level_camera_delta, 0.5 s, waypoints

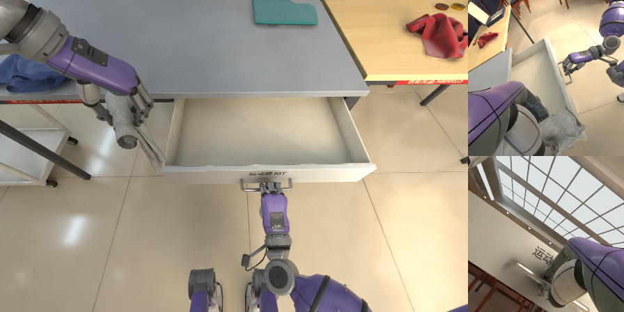R 89 525 194, -2 57 82, -1 -82 57, 0, tips 15 42 123, 21 49 125, 5 44 122, -12 49 120. L -208 273 238, -20 98 -5, -95 -21 -25, 26, tips 15 -25 124, 21 -66 125, 4 -67 125, -12 -62 122. Base. Head 0 60. Camera 1192, 0 87 50, 100 0 0

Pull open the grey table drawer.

R500500480500501500500t507537478i497473484m500492495r501496498 L501500500500500500499t500500500i500500499m500500500r500500500 B500500500 E500499
